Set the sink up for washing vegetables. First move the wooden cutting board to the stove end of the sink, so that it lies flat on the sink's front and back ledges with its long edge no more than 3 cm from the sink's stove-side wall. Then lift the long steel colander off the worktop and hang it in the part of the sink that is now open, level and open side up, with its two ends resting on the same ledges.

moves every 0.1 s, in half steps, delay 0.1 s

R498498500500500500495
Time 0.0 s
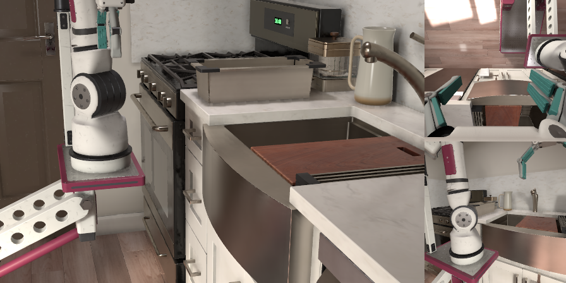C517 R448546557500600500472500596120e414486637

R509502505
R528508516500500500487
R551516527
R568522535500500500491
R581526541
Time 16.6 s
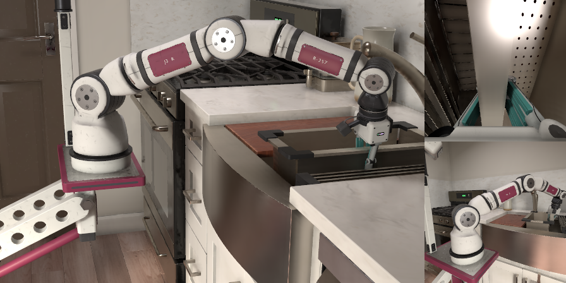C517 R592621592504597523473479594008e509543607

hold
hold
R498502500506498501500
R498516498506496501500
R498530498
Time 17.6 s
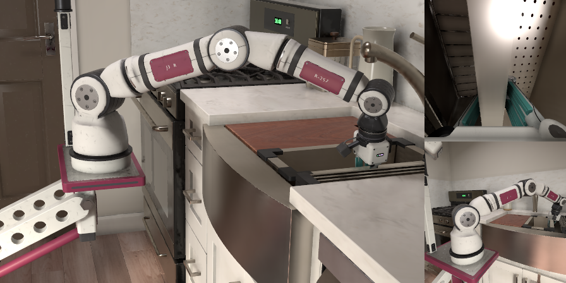C517 R593634592504597524471478593008e511549606

R496506499
R496506499
R498500502
hold
hold
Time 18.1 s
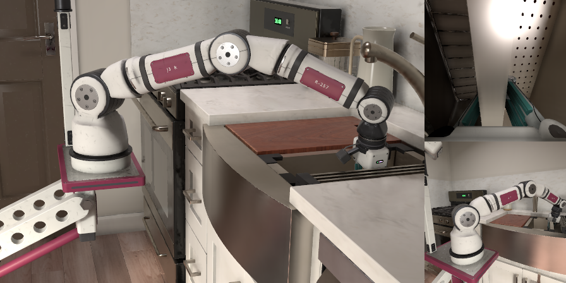C517 R593637592504597524471478593008e511551605

hold
R498490500
hold
hold
hold
R498490500
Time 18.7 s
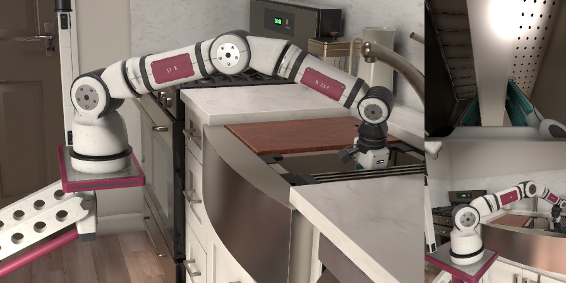C517 R593637592504597524471478593008e512552605

hold
hold
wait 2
R496496501500500500532
hold
hold
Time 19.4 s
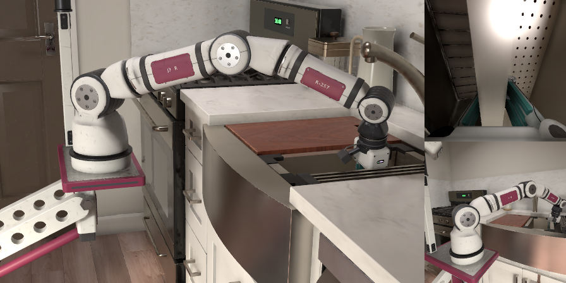C517 R593637592504597523471479593008e512551605

hold
hold
hold
R496490499
R494476497
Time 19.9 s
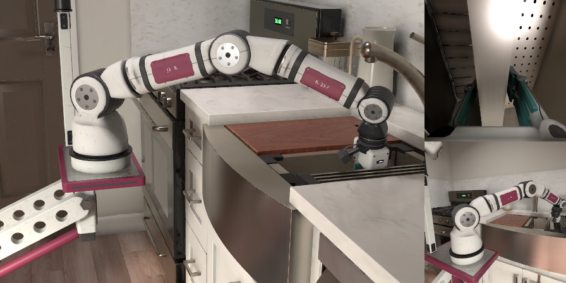C517 R593637592504597524471478593042e512552605

R493460493
R495448489
R496442487
R496440487
R496436487
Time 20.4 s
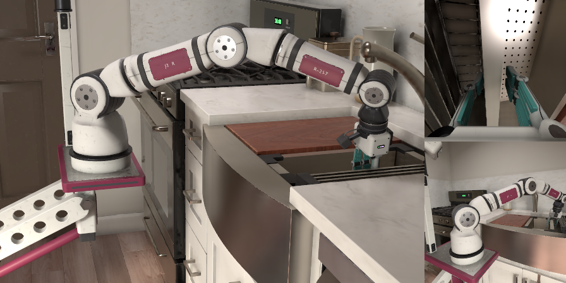C517 R592625589504597524471478593042e510547605

R494436487
R490430483
R478426481
R466426482
R456434482
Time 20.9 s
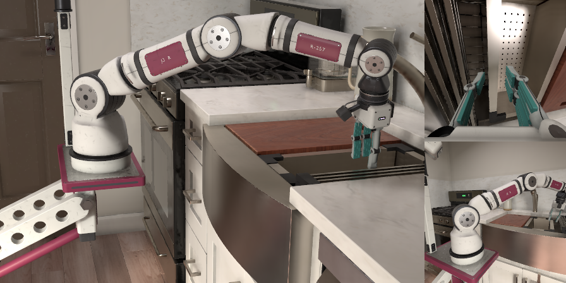C517 R589608584504597524471478593042e506542603

R456446484
R465460489
R478476495
R488488498
hold
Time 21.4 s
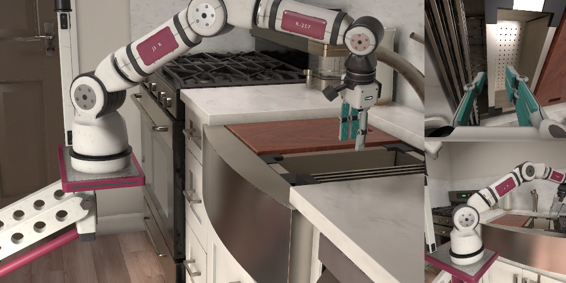C517 R581597581504597524471478593042e499529603

R498496500
hold
hold
hold
hold
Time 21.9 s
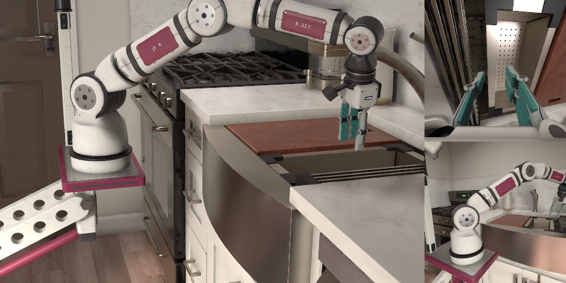C517 R581597581504597524471478593042e499529603

hold
hold
hold
hold
hold
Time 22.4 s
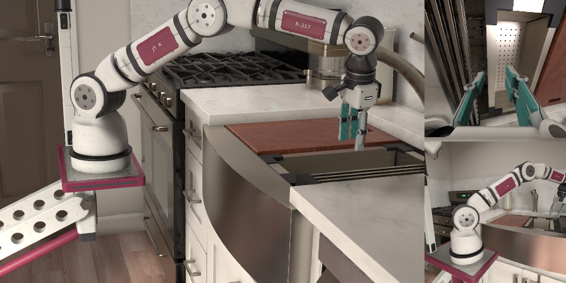C517 R581597581504597524471478593042e499529603

done
